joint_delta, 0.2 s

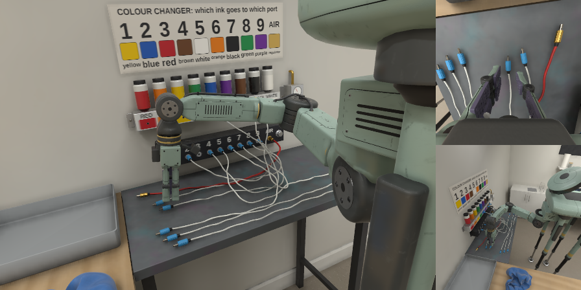R joints 25 95 -79 106 98 -92 -1, 653 256 56, 1 13 -99, 99 -12 0, 30. Torso joints 583. Base. Camera -10 360 416, 88 -35 -33, -40 -91 -8

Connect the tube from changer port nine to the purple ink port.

R500486488504486508482488 B500500500
